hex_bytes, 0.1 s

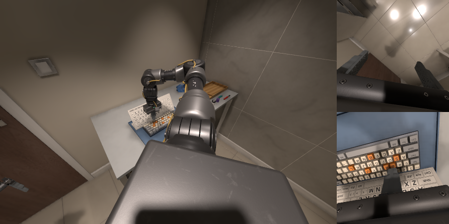R -101 525 578, 0 100 0, -77 0 -64, 0. L -567 498 86, 0 100 0, -28 0 -96, 110. Head -74 39. Camera 616, 0 63 77, 100 0 0

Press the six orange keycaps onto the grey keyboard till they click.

8527F56C6800800801A2E8017FE800800800801000800800
